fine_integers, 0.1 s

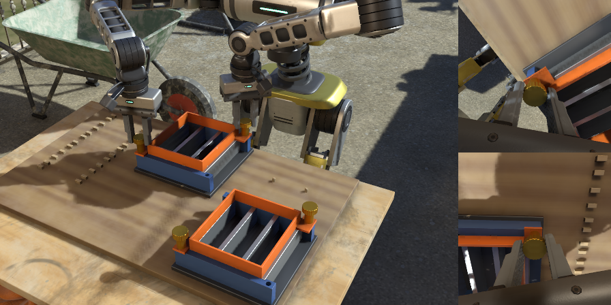R 499 -154 106, 0 0 -100, 22 -97 0, 29. L 327 28 106, 0 -1 -100, 67 -74 1, 29. Base. Camera 1321 525 781, -72 -39 -57, -47 88 -1
49856,-15380,10623,-31178,-3533,-21,2869,32667,2846,10563,29269,11242,-11,2882,0,0,0

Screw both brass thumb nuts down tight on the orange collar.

49866,-15351,10639,-31365,978,-30,0,32669,2847,10564,30535,7126,-24,0,1,2,0
